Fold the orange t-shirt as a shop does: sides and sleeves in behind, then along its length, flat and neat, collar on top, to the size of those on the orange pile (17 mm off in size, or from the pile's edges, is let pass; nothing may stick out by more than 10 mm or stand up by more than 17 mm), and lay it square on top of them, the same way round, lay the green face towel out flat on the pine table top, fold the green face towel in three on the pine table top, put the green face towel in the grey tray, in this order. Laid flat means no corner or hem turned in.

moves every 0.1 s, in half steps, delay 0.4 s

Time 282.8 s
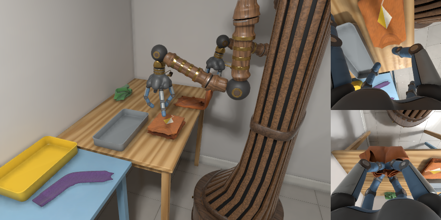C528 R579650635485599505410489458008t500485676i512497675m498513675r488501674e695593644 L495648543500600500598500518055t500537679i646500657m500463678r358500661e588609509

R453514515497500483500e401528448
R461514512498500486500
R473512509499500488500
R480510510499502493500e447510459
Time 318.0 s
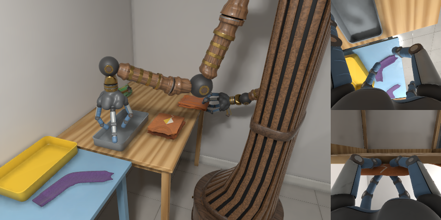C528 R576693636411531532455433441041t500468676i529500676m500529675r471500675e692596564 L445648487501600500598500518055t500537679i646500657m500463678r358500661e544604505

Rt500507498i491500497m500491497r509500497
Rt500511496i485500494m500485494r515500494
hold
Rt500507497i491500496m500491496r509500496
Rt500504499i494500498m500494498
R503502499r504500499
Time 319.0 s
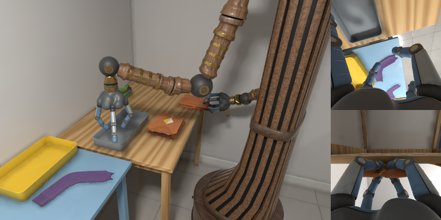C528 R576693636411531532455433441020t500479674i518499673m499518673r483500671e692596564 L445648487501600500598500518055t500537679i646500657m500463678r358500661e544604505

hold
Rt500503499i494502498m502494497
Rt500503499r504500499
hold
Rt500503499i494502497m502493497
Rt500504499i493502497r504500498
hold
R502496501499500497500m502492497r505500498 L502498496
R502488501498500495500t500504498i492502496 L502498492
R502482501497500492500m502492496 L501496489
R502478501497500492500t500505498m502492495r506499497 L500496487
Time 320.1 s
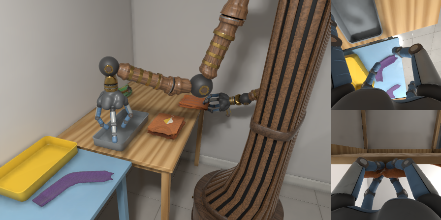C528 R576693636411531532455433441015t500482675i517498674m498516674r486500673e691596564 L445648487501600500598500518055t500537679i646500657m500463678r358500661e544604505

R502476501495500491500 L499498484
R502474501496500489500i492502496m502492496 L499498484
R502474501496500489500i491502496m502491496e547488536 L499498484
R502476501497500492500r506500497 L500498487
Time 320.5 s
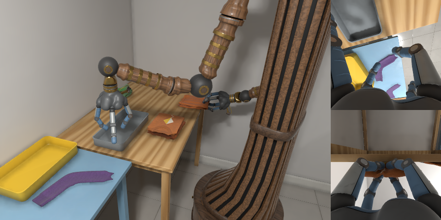C528 R576690636412536531452434442014t500482675i516498674m498516674r486500673e696594565 L444648486500600500598500518055t500537679i646500657m500463678r358500661e543604505

R502480501497502492500t500505498r507500497 L499498488
R499480502497502492500 L499496488
R499480502498500495500i491502495m502491495 L501496489
R502482501498500495500t500505497i490502495m501490495r508499496 L500498491
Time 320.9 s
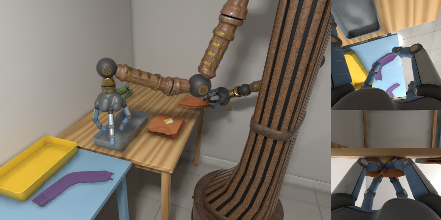C528 R576686636415543530448436444013t500483675i516498674m498516674r486500673e706592572 L444648482501600500598499518055t500537679i646500657m500463678r358500661e541604504

R502484501499500493500 L501498489
R500482500497500492500e519490585 L500498487
R499476502496500489500e516488587 L499498484
R497472501495500487500t500506498r508500496e509486587 L498498481
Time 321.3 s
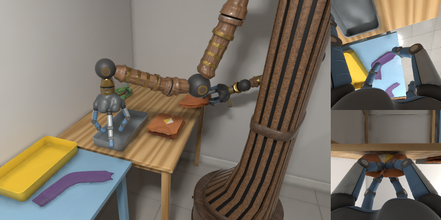C528 R576682636418549530444438445013t500483675i516498675m499516675r487501674e716589588 L443648480501600500598499518055t500537679i646500657m500463678r358500661e540604503

R495468502495500487500e500488582 L497498479
R492464503494500484500t500506497e494490581 L496498476
R488462506493500481500i489503494m502489494r509499495e486494584 L495498473
R484460506493500481500t500506497e476496582 L495496473
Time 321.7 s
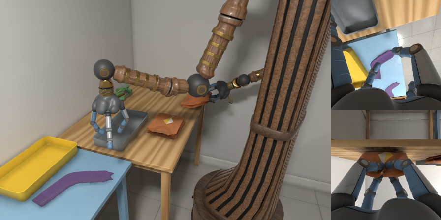C528 R576678637421555528439441447012t500483675i516497675m498515675r487500674e721587608 L442648477501600500598499518055t500537679i646500657m500463678r358500661e539603503

R479460507493500481500e468500571 L495496473
R478462509493502481500e462504560 L496498471
R476462508493502481500 L496500471
R476462508493500481500m501488494 L494498471
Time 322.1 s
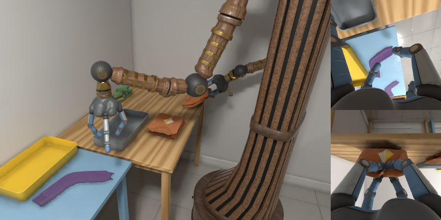C528 R573670638430567525431448450012t500484676i515497675m499516675r487501674e720584626 L441648471501600500598499518055t500537679i646500657m500463678r358500661e537602501

R476466508493500481500 L494496471
R475468510493500481500 L496498471
R472470511493500479500 L495498473
R470472512493500479500t500507496r510500495 L495496473
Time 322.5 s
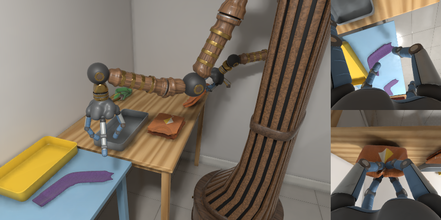C528 R568662639441578522424455453012t500484676i515497675m499516675r487500674e712585640 L439648465501600500598499518055t500537679i646500657m500463678r358500661e535601499

R468472511494500480500 L495496473
R470474512494500480500e422536491 L496498471
R470474512493502481500i489503494e418536485 L496498471
R470474512493502481500e416536473 L497498474
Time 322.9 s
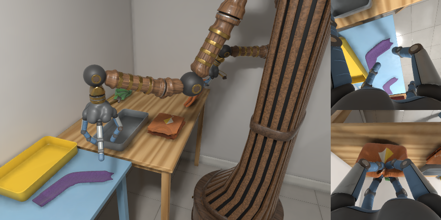C528 R562655641454587517418465455012t500484676i515497675m498515676r487500674e700590645 L437648458501600500598499518055t500537679i646500657m500463678r358500661e532599497

R472474511493500481500 L496496476
R474474512495500482500e411536444 L498498477
R475476510494500484500e408538418 L498498477
R478476509496502485500e404532409 L498496477
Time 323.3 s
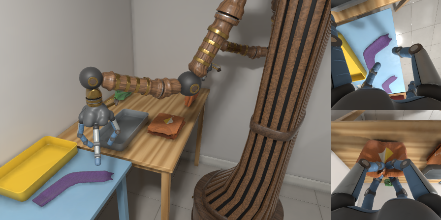C528 R555650644468594512413476456012t500484676i515497675m499515676r487500675e684598643 L436648452501600500598499518055t500537679i646500657m500463678r358500661e529598495

R483478507497502488500 L499496479
R488484506500500491500 L498498486
R490488506501500494500 L500496491
R493490505499502493500 L502496492
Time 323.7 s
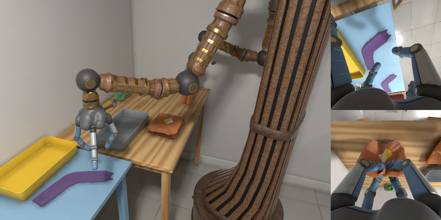C528 R550645646479598507411484457012t500484676i515497675m499515676r487500675e665605630 L435648448501600500598499518055t500537679i646500657m500463678r358500661e526596492

R494492504499502493500e406498373 L501498489
R491488500500500491500e401486383 L500498487
R489482504500500491500e399476405 L500498487
R487482505500502491500e414474439 L499496488
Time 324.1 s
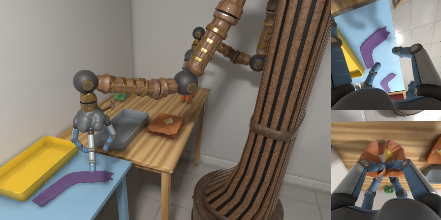C528 R546641647487599504410490457012t500484676i515497675m499515676r487500675e649609614 L434648444501600500598500518055t500537679i646500657m500463678r358500661e525595491

R488482507501502489500e427474463 L499496488
R490484511502500492500e431472464 L501496489
R492486507501500494500e440472464 L502498492
Re464482478
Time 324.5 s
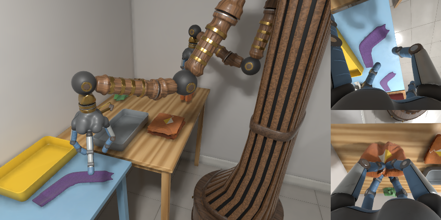C528 R544639647494600500410495458011t500484676i515497675m499515676r487500675e629606590 L433648441501600500598499518055t500537679i646500657m500463678r358500661e524595490

hold
L504496500
hold
R504498500500500500500
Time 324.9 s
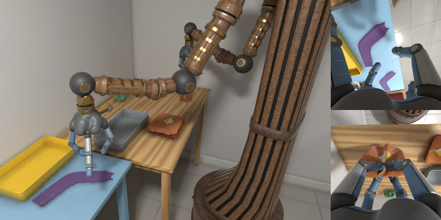C528 R542636648500600500409500458011t500484676i515497675m499515676r487500675e614601582 L432648439501600500598499518055t500537679i646500657m500463678r358500661e523594489

R503498499 L502498501
hold
hold
hold
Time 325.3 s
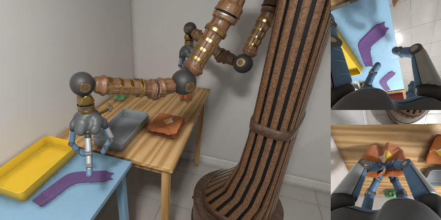C528 R542636648500600501409500458011t500484676i515497675m499515676r487500675e614600581 L432648439500600500598500518055t500537679i646500657m500463678r358500661e523594489

hold
hold
hold
hold
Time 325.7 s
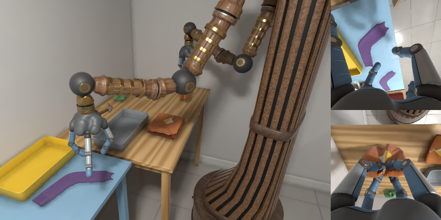C528 R542636648500600500409500458011t500484676i515497675m499515676r487500675e614600581 L432648439501600500598499518055t500537679i646500657m500463678r358500661e522593488

hold
hold
hold
hold
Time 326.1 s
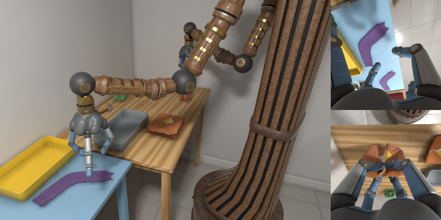C528 R542636648500600500409500458011t500484676i515497675m499515676r487500675e614600581 L432648439500600500598500518055t500537679i646500657m500463678r358500661e523594488

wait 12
Le488496512
Le482494524
Le480494528
Le478492527
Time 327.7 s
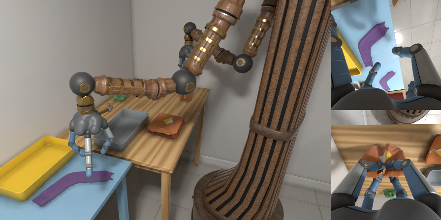C528 R542636648500600500409500458011t500484676i515497675m499515676r487500675e614600581 L432648439500600500598500518055t500537679i646500657m500463678r358500661e523594488

Le478492527
Le478490527
Le478488527
Le476488526
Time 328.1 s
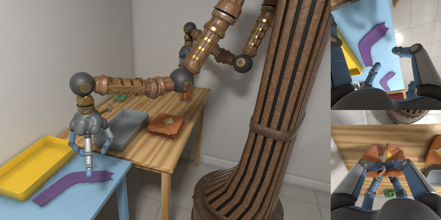C528 R542636648500600501409500458011t500484676i515497675m499515676r487500675e614600581 L432648439500600500598500518055t500537679i646500657m500463678r358500661e520593493

Le475486528
Le475484528
Le474482527
Le473482529
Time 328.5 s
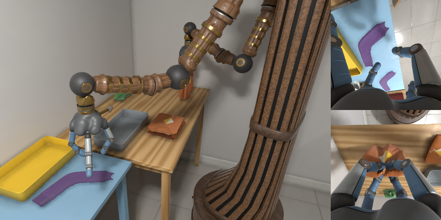C528 R542636648500600501409500458011t500484676i515497675m499515676r487500675e614600581 L432648438500600500598500518055t500537679i646500657m500463678r358500661e516591499

Le471480528
Le471478528
Le471476528
Le469474527
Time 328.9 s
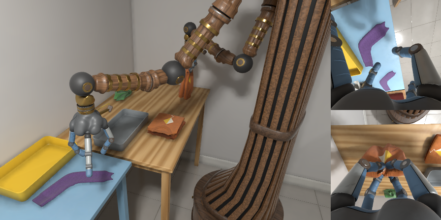C528 R542636648500600501409500458011t500484676i515497675m499515676r487500675e614600581 L432648438500600500598500518055t500537679i646500657m500463678r358500661e512589505

Le467472526
Le467470526
Le465466526
Le466464524
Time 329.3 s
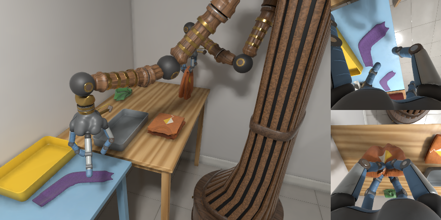C528 R542636648500600501409500458011t500484676i515497675m499515676r487500675e614600581 L432648439500600500598500518055t500537679i646500657m500463678r358500661e506584512

Le465462521
L503496499e465460521
Le464458518
Le465456517
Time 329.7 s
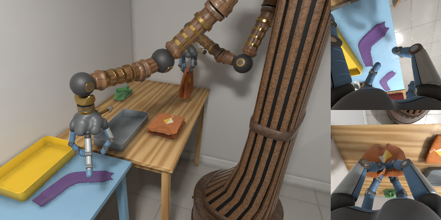C528 R542636648500600501409500458011t500484676i515497675m499515676r487500675e614600581 L432648439500600500598500518055t500537679i646500657m500463678r358500661e499578518

Le466454515
Le467452513
Le467452509
R502498496 L507496499e473460505
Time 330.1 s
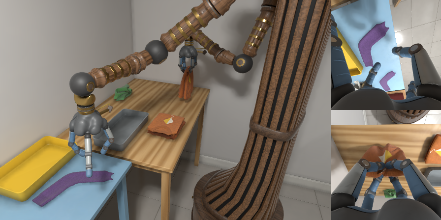C528 R542636648500600501409500458011t500484676i515497675m499515676r487500675e614600581 L432648438500600500598500518055t500537679i646500657m500463678r358500661e492570523

R500496491500504500500 L520496492e488482501
R497494483500508500500 L529496485500498500500
R497494479500510500500 L534498481500496500500
R496494476498512499500 L536498480500496500500
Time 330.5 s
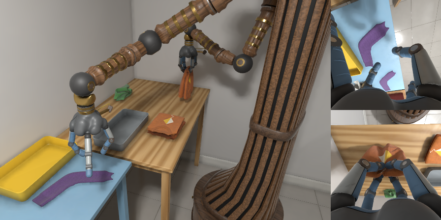C528 R542636648500600501409500458011t500484676i515497675m499515676r487500675e614600581 L432648438500600500598500518055t500537679i646500657m500463678r358500661e485559527

R492492474498512499500 L539498479500496500500
R490492471500512500500 L542498478500496500500
R491492469500514500500 L544498477500496500500e502504492
R491492464500514500500 L548498474500496500500e501504489
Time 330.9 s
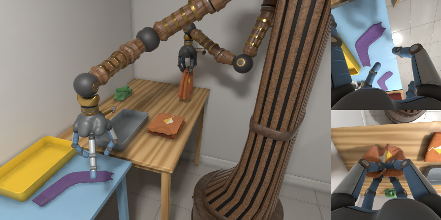C528 R540635645500600501407500462011t500484676i515497675m499515676r487500675e614600579 L437648436500600500598500519055t500537679i646500657m500463678r358500661e484558527

R488492461499514502500 L549498472500496500500e502508486
R487492458499516502500 L551498471500494500500e504510487
R488492456500518500500 L554498471500494500500e503508484
R486492451498518499500 L554498471499494497500e503508484
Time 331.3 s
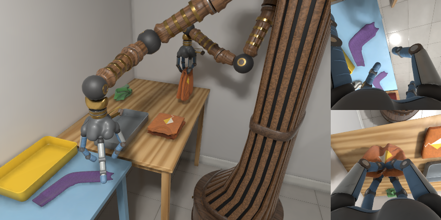C528 R538634639500600500404500471011t500484676i515497675m499515676r487500675e612598574 L445648431500600500598500522055t500537679i646500657m500463678r358500661e485560526

R483494447498518499500 L554496471499494497500e504510482
R481496447500520500500 L555498473500496500500e504510482
R479496441500524500500e489474453 L558498472500494500500
R478496436500528500500e489470448 L556498471500494500500
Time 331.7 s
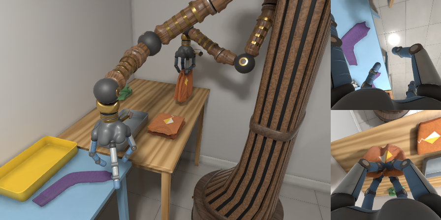C528 R534632629500600500401500484011t500484676i515497675m499515676r487500675e612596568 L457648424500600500597500526055t500537679i646500657m500463678r358500661e486562523

R478496431500530500500e491470449 L556498471500494500500
R476496426500530500500e492470447 L558498472500494500500
R473496423500532500500e492466447 L557498474500494500500
R471496422500532500500e491464449 L556498476500494500500
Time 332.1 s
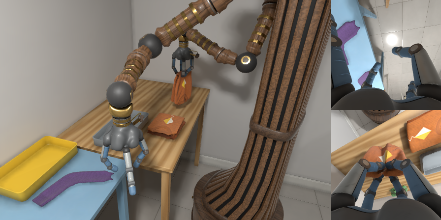C528 R530631617500600499400500501011t500484676i515497675m499515676r487500675e611592559 L468648418500600500595500530055t500537679i646500657m500463678r358500661e487564520

R471496417500532500500e493462450 L553496477500494500500
R472496415500532500500e495460451 L552498479500494500500
R471496417499532502500e494460453 L554498480500492500500
R471496417499532502500e492460456 L554498480500492500500
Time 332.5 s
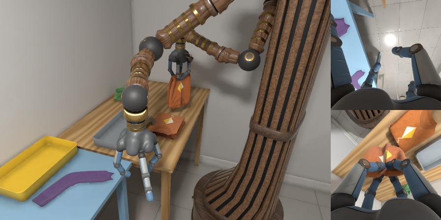C528 R524631601500600500403500525011t500484676i515497675m499515676r487501675e610585547 L481648412500600500594500534055t500537679i646500657m500463678r358500661e488566515

R472496420500532500500e490460460 L549498481500494500500
R473498423500532500500e491462464 L548498483500494500500
R473498423499528502500e491464469 L547498485498494499500
R475498423499524502500e491464473 L545498486498496499500
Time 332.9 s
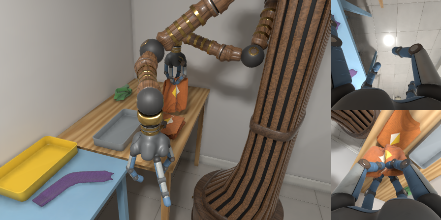C528 R517631584500600500411500545011t500484676i515497675m499515676r487501675e609577536 L490648407500600500592500539055t500537679i646500657m500463678r358500661e489567510

R474498425499520502500e489466477 L544498488500496500500
R474498425499518502500e485468480 L545498489500494500500
R472498424500518500500e485468481 L544498488500494500500
R474498425499518502500e483468485 L541498489500494500500e501498476
